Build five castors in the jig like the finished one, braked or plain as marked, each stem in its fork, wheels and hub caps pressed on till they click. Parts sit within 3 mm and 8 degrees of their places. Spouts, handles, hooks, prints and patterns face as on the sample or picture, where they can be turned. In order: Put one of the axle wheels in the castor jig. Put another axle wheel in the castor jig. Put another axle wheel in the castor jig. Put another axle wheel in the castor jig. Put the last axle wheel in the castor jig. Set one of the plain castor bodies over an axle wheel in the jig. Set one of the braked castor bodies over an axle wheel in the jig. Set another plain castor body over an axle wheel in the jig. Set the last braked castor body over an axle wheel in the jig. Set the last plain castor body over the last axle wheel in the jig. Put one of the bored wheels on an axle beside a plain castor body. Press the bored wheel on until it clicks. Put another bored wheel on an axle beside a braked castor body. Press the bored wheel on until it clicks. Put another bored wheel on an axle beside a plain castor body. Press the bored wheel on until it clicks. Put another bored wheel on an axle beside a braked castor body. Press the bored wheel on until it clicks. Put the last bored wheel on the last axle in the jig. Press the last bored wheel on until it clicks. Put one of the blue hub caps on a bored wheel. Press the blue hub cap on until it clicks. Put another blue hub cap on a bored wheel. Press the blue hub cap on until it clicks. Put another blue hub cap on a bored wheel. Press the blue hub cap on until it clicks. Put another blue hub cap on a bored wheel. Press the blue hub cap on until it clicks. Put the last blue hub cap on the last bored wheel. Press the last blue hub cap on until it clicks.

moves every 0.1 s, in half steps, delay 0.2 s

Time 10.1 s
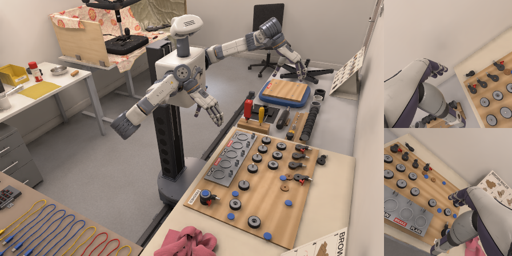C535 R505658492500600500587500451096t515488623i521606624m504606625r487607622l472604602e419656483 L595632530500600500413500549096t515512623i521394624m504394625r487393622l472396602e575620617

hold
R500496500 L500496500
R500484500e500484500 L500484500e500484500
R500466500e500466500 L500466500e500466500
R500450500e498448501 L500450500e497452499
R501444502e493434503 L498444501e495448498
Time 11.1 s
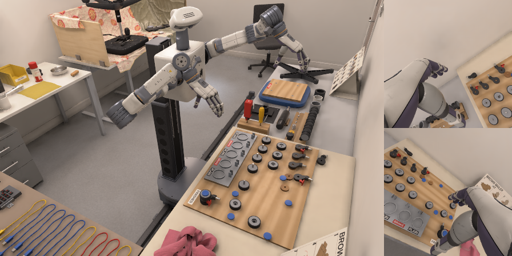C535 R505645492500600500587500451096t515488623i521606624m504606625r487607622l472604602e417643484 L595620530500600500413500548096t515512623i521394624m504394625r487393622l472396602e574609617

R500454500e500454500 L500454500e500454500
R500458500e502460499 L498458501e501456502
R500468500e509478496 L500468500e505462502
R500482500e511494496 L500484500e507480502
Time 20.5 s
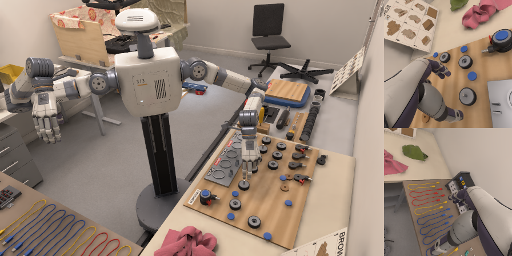C535 R370634447500600500525500403096t515488623i521606624m504606625r487607622l472604602e304632504 L543709465500600500507500600075t515499624i524411625m506407625r490460566l479461560e571667567

L502538499501528502500t500497500
L502534499500524500500t500485499i499507500m500506499r500500498l500499498
L500524500500518500500t500497500i500502500m500503500r501500500l500500499
L499516498500512500500t501487499i500506500m500508499r500500498l500500498
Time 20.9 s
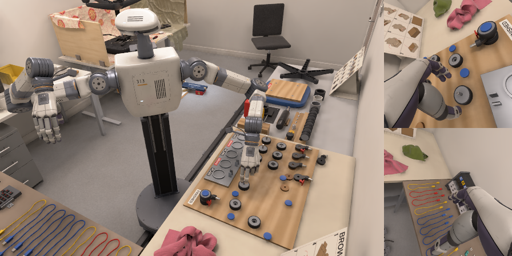C535 R371634447500600500525500403096t515488623i521606624m504606625r487607622l472604602e304632504 L543717464499600500525500597061t515492624i524416625m506415625r490460566l479461560e570667567

Lt500506500i500497500m500498500r500500501l500500501
Li500497500
hold
hold
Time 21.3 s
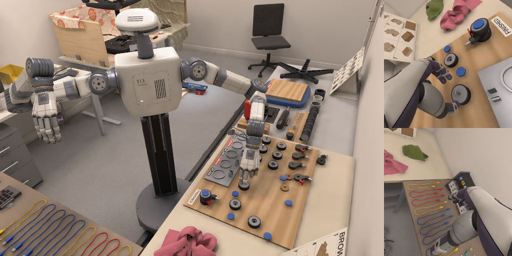C535 R371634447500600500525500403096t515488623i521606624m504606625r487607622l472604602e304632504 L543720464500600500532500595050t515485624i523419626m506419625r490460565l479461559e570668566

Lt500501500
L500508500
L500518500
L501532502
L500542500
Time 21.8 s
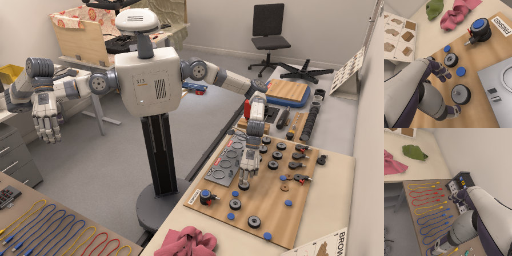C535 R371634447500600500525500403096t515488623i521606624m504606625r487607622l472604602e304632504 L543720464500600500532500595059t515490624i524417625m506417625r490460566l478461560e570668566

L500544500
L500536500
L500522500t500494500i500510500m500510500
L500514500
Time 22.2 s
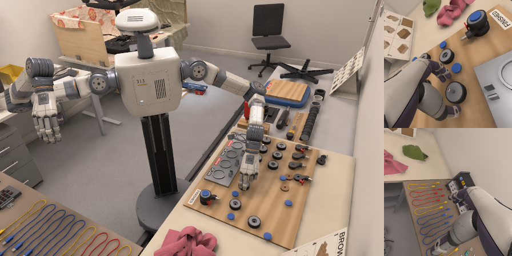C535 R371634447500600500525500403096t515488623i521606624m504606625r487607622l472604602e304632504 L543727464500600500532500595059t515491624i524417625m506417625r490460566l478461560e568672566

Li500505500m500504500
Lt500496500i500501500m500503500
Lt501488499i500506499m500505499r500500499l500500499
Lt502475495i499514497m500512497r500500497l501500497
